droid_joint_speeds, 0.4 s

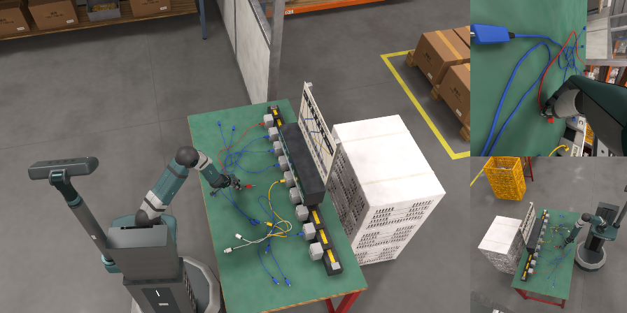R joints 50 43 120 -27 -64, 391 -425 17, -18 -63 -76, 98 -4 -19, 0, tips 15 43 125, 16 53 126, 6 45 63. Torso joints 628. Base. Camera -798 -381 1874, 60 -1 -80, -5 -100 -2

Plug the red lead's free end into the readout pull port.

[-0.01, 0.00, 0.04, -0.04, 0.00, 0.99, 0.000, -0.006, 0.001, -0.002, 0.002, 0.002, 0.000, 0.000, 0.000, 0.000, 0.000, 0.000, 0.000]
